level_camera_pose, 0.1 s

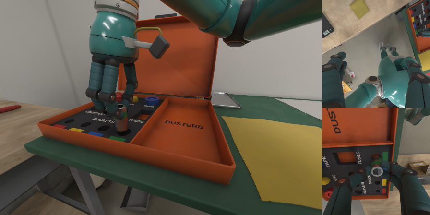R -84 85 203, -14 99 4, -28 0 -96, 17, tips 0 -17 145, 12 17 146, -12 17 147. L -295 -282 -119, 0 100 0, 73 0 68, 126, tips 0 75 145, 12 -74 147, -12 -74 147. Base. Head -43 23. Camera 1070, 0 39 92, 100 0 0
R479521301486599504472500404017t500500500i500500500m500500500 L426429220500600500573500568126t500500500i500500500m500500500 B500500500 E500500

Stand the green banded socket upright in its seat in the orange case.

R479522301486599504472500404003t500515494i500489496m500488496
